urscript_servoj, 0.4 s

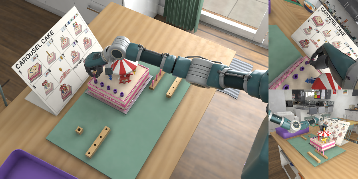R joints 55 12 -30 48 36 -55 -9, 773 -113 141, 9 2 -100, 94 34 9, 0, tips 15 39 124, 16 56 125, 6 44 66, -10 41 59, -22 41 53. Torso joints 786. Base. Camera 225 450 1143, 29 -48 -82, -86 -52 0
servoj([0.9675, 0.2080, -0.5225, 0.8351, 0.6272, -0.9543, -0.1524])
rq_move(255)
set_thumb([0.015, 0.039, 0.124])
set_index([0.016, 0.056, 0.125])
set_middle([0.006, 0.044, 0.066])
set_ring([-0.010, 0.041, 0.059])
set_little([-0.022, 0.041, 0.053])
set_torso([0.786])
set_base([0.000, 0.000, 0.0000])

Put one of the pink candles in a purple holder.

servoj([0.9649, 0.2046, -0.5226, 0.8232, 0.6274, -0.9420, -0.1580])
rq_move(254)
set_thumb([0.017, 0.045, 0.122])
set_index([0.016, 0.051, 0.124])
set_ring([-0.010, 0.042, 0.059])
